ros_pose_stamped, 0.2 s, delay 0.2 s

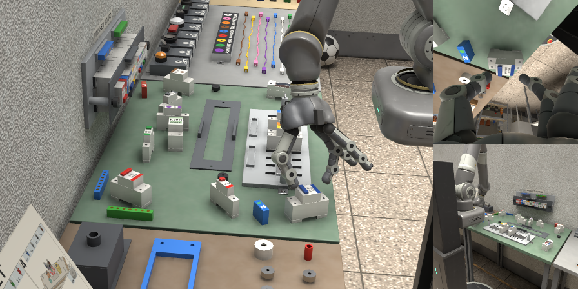R 311 209 99, -14 29 -95, -90 -43 0, 57, tips 0 -41 175, 30 125 157, 0 39 178, -30 124 157. Camera 417 1530 837, 7 -89 -45, -100 -9 4
pose: {position: {x: 0.3106, y: 0.2085, z: 0.0992}, orientation: {x: -0.835, y: 0.526, z: 0.139, w: 0.086}}
gripper: {position: 0.0575}
thumb: {thumb_x: 0.0000, thumb_y: -0.0415, thumb_z: 0.1754}
index: {index_x: 0.0303, index_y: 0.1249, index_z: 0.1569}
middle: {middle_x: 0.0000, middle_y: 0.0393, middle_z: 0.1777}
ring: {ring_x: -0.0303, ring_y: 0.1243, ring_z: 0.1570}

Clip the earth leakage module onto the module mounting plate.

pose: {position: {x: 0.3113, y: 0.2082, z: 0.0730}, orientation: {x: -0.835, y: 0.525, z: 0.138, w: 0.088}}
gripper: {position: 0.0499}
thumb: {thumb_x: 0.0000, thumb_y: -0.0375, thumb_z: 0.1754}
middle: {middle_x: 0.0000, middle_y: 0.0353, middle_z: 0.1777}
ring: {ring_x: -0.0303, ring_y: 0.1243, ring_z: 0.1569}
